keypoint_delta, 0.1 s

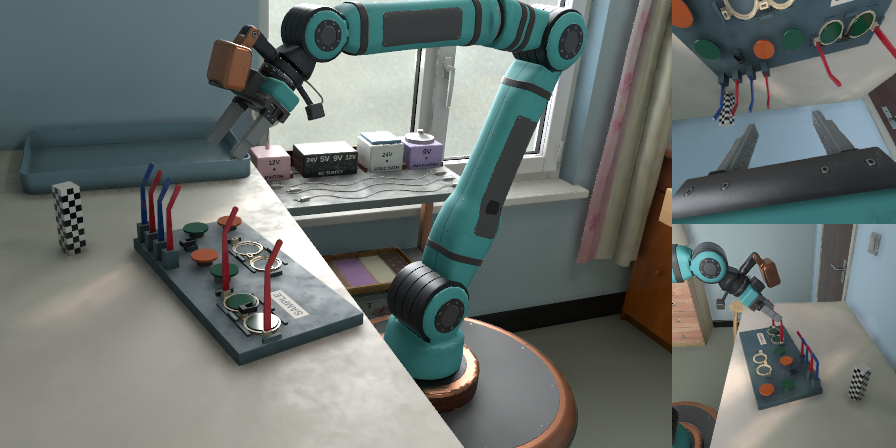R -155 312 1004, -57 72 -40, 57 0 -82, 74. Camera 539, 2 40 92, 100 -4 0

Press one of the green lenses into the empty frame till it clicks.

R499547489513498475494498513
